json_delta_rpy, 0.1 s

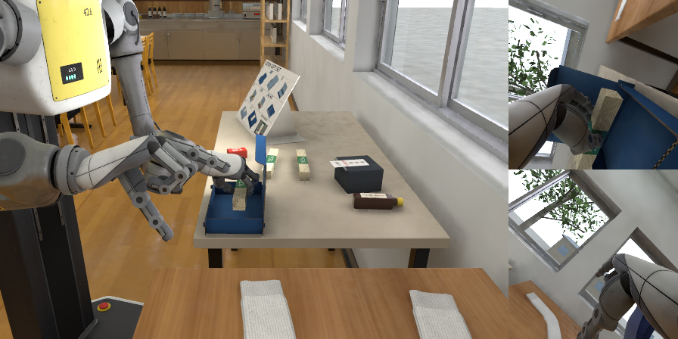R 578 -400 302, 75 14 -64, 58 31 75, 74, tips 9 -10 133, 16 112 134, 7 47 80, -11 44 71. L 492 86 85, 13 62 -78, -96 -11 -24, 27, tips 15 -28 134, 26 -70 136, 7 -71 135, -11 -46 60. Base. Camera 810 -899 573, -25 89 -39, 96 28 0

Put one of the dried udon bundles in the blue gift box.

{"left": {"position": {"x": -0.4, "y": 0.2, "z": -3.2}, "rotation": {"roll": 0.4, "pitch": 0.6, "yaw": 0.5}, "grip": 0.11}}
